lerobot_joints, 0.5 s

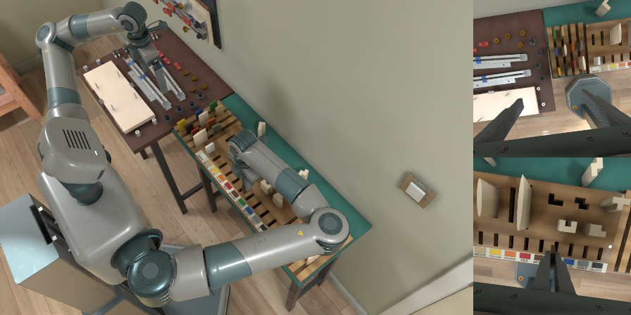R joints 85 25 -88 121 -94 92 -83, 472 -53 74, 0 0 -100, -1 -100 0, 9. L joints 114 75 -86 124 -69 108 -127, 418 413 272, 0 0 -100, 0 -100 0, 128. Torso joints 721. Base. Camera 144 -550 1200, 28 46 -84, 80 -60 -6
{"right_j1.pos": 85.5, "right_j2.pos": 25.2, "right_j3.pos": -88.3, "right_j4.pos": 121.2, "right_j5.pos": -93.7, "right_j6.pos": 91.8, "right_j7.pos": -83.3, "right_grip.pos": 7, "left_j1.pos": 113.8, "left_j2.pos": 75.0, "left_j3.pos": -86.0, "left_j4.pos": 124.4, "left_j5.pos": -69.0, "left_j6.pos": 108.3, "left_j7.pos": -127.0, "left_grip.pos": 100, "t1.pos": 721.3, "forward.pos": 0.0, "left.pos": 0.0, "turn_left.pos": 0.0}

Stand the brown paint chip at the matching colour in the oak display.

{"right_j1.pos": 84.4, "right_j2.pos": 20.7, "right_j3.pos": -89.2, "right_j4.pos": 118.0, "right_j5.pos": -95.2, "right_j6.pos": 91.5, "right_j7.pos": -82.3, "right_grip.pos": 0, "left_j1.pos": 113.8, "left_j2.pos": 75.0, "left_j3.pos": -86.0, "left_j4.pos": 124.4, "left_j5.pos": -69.0, "left_j6.pos": 108.3, "left_j7.pos": -126.9, "left_grip.pos": 100, "t1.pos": 721.3, "forward.pos": -0.1, "left.pos": -0.1, "turn_left.pos": 0.0}
